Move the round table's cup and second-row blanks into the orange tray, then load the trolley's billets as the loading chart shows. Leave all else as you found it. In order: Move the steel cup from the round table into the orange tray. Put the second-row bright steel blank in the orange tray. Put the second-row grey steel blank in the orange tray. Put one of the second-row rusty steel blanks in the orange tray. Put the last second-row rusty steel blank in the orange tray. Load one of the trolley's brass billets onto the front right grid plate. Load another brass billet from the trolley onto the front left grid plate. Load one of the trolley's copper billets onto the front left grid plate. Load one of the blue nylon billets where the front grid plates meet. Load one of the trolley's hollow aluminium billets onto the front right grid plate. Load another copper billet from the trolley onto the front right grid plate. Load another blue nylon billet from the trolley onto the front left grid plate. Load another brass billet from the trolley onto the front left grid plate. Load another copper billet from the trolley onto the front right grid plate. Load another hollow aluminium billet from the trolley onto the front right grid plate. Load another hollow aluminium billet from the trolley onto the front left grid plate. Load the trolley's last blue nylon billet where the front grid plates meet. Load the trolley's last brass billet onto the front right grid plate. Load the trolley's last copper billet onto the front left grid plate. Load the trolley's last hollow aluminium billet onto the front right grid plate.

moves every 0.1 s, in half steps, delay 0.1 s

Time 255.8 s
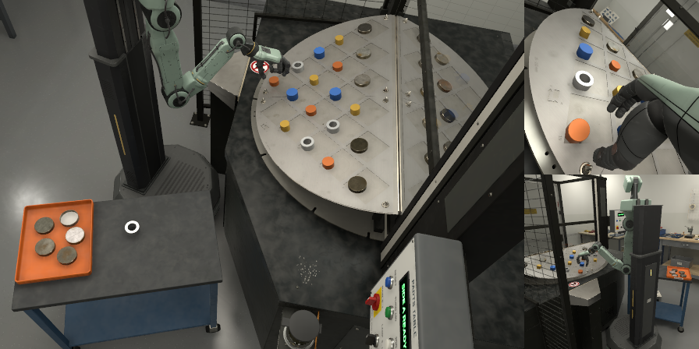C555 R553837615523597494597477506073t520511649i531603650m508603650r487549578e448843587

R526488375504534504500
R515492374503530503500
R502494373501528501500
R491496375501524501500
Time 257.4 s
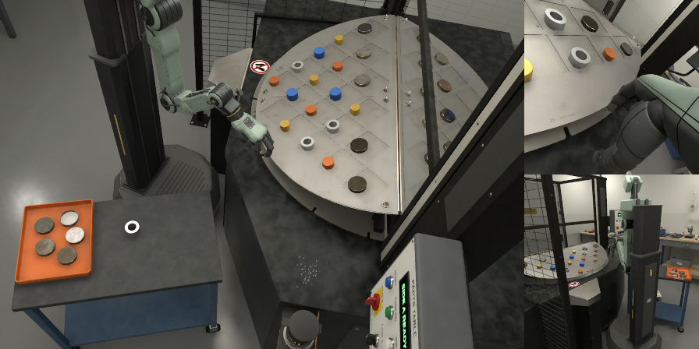C555 R526843514513599493582485444075t520509649i530603650m508603649r487548579e445843581

R414538417500516503500
R415538415500516503500
R414540417500516503500
R411538417500516503500
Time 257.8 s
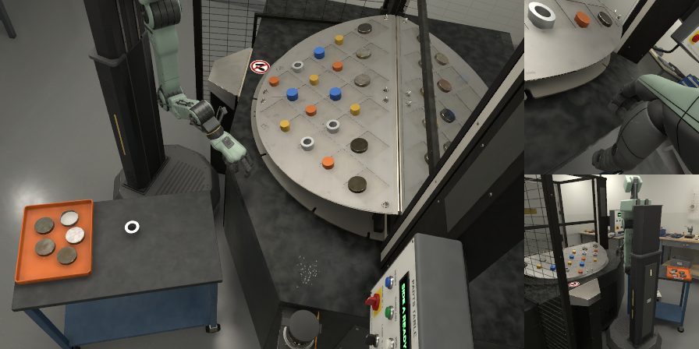C555 R505853493511599493574487434075t520509649i530603650m508603649r487548579e443843582

R409536421501516504500
R404534429501518504500
R398530435500520503500
R391528445501522504500
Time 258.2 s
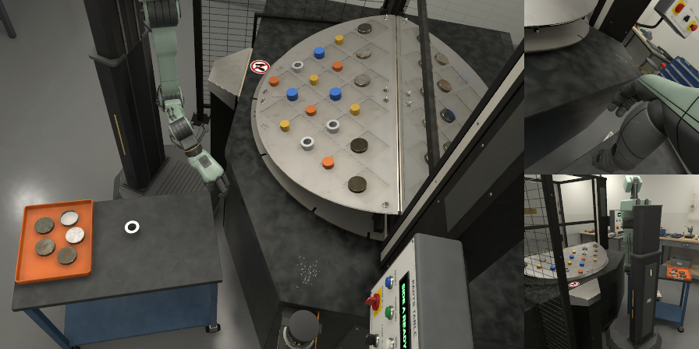C555 R486859479510599493566488426075t520509649i530603650m508603649r487548579e443843579

R386526454503524506500
R383522463503526506500
R382520470503526503500
R380520471504528504500
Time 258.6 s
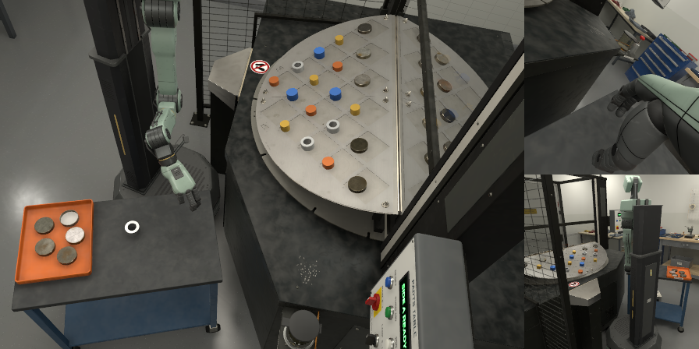C555 R457865470507600495549492413075t520509649i530603650m508603649r487548579e441843577

R380520466503530506500
R383522460503532506500
R386526457506536506500
R388526453506538506500
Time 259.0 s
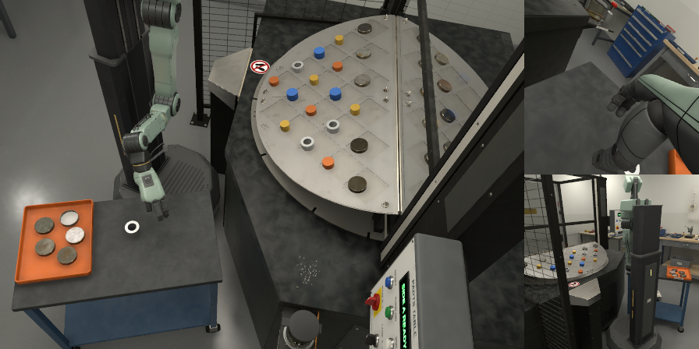C555 R435869463504600497530496405075t520509649i530603650m508603649r487548579e438842571

R396526453506536506500
R417520461504530504500
R442514472503522506500
R471508484500512506500
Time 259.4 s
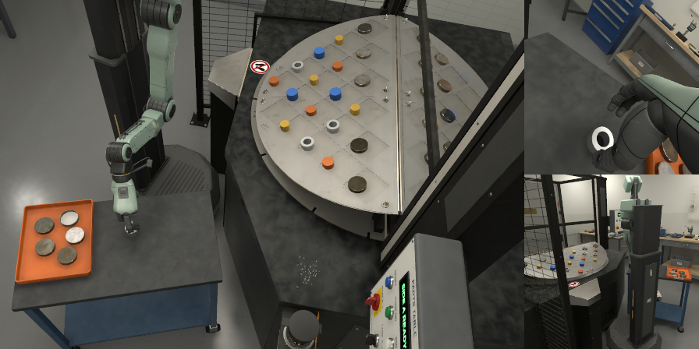C555 R416874455501600500508500400075t520509649i530603650m508603649r487548579e434841563

R492502494
hold
hold
R499520499t500503500i500498500m500498500
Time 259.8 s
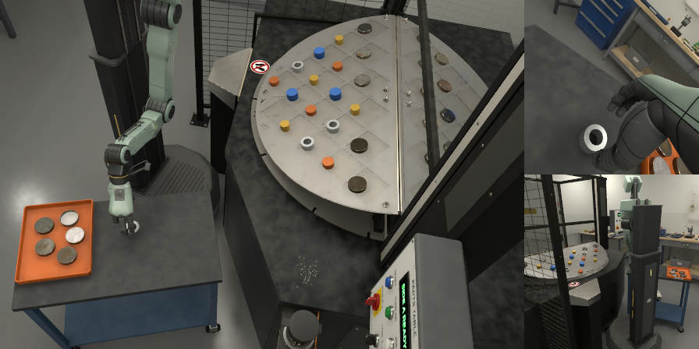C555 R415874454500600500506500400075t520509649i530603650m508603649r487548579e434840562

R499538499t500506500i500495500m500495500
R499546499
R497546497t500505500i500495500m500495500
R499544499t500504500i500495500m500495500
